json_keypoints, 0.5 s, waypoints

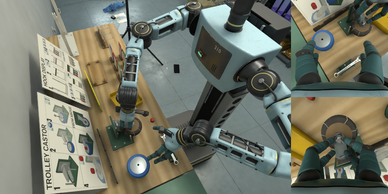R 519 37 906, 7 -5 -100, 51 86 -1, 22, tips 19 -19 131, 19 19 131, -19 19 131, -19 -19 131. L 449 206 965, 54 -35 -77, -55 -83 0, 112, tips 19 66 132, 19 -66 131, -19 -66 131, -19 66 131. Base. Camera 596 440 1672, -23 -54 -81, -93 38 1
{"right": {"points": [510.7, 42.9, 1026.0, 508.1, 19.0, 906.6, 529.5, 55.1, 906.3], "thumb": [18.9, -18.9, 131.1], "index": [18.6, 19.2, 130.8], "middle": [-18.6, 19.0, 130.9], "ring": [-18.6, -18.8, 131.0]}, "left": {"points": [384.6, 248.7, 1056.6, 412.5, 151.4, 964.3, 485.5, 261.0, 964.9], "thumb": [18.8, 65.9, 131.6], "index": [18.6, -65.7, 131.3], "middle": [-18.6, -66.0, 131.1], "ring": [-18.6, 66.4, 131.0]}, "base": [0.0, 0.0, 0.000]}

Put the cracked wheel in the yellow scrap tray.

{"right": {"points": [501.0, 39.5, 1026.7, 477.7, 35.5, 907.2, 517.7, 24.1, 907.1], "index": [18.6, 18.7, 130.7], "middle": [-18.6, 19.1, 130.8]}, "left": {"points": [384.6, 248.7, 1056.4, 412.5, 151.5, 964.2, 485.4, 260.9, 964.7], "thumb": [18.8, 65.5, 131.9], "middle": [-18.6, -65.9, 131.1], "ring": [-18.6, 66.1, 131.7]}, "base": [0.0, -0.1, 0.000]}
